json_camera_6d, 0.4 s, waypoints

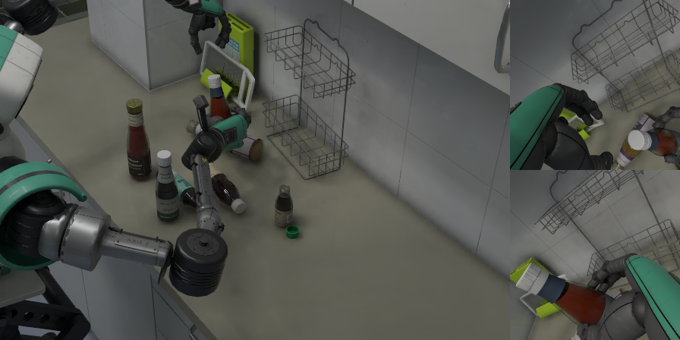R -77 -127 1979, -30 -32 90, 95 -15 26, 44, tips 14 17 124, 24 76 125, 6 78 125, -10 42 56, -22 42 51. L -103 -283 1928, -1 79 61, -81 35 -47, 43, tips 15 -18 124, 24 -76 125, 6 -76 125, -10 -41 66, -22 -39 60. Camera 1287, 1 -79 -61
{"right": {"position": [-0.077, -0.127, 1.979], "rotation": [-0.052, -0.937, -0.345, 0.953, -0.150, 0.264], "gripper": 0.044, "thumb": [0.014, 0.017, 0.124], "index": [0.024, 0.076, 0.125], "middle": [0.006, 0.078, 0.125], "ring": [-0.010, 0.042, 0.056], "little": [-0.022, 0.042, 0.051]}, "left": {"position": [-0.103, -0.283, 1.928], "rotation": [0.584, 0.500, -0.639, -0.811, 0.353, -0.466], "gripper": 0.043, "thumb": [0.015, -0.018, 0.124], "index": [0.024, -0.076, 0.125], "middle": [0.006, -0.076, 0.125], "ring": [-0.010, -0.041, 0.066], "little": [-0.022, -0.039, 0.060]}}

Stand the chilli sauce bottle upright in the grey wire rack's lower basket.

{"right": {"position": [-0.076, -0.130, 1.969], "rotation": [0.075, -0.856, -0.512, 0.955, -0.085, 0.283], "gripper": 0.030, "thumb": [0.019, 0.061, 0.107], "index": [0.021, 0.051, 0.118], "middle": [0.006, 0.054, 0.117], "ring": [-0.010, 0.041, 0.056], "little": [-0.021, 0.041, 0.052]}, "left": {"position": [-0.082, -0.255, 1.899], "rotation": [0.584, 0.499, -0.641, -0.812, 0.353, -0.465], "gripper": 0.044, "thumb": [0.015, -0.018, 0.124], "index": [0.024, -0.076, 0.125], "middle": [0.006, -0.076, 0.125], "ring": [-0.010, -0.040, 0.066], "little": [-0.022, -0.039, 0.060]}}
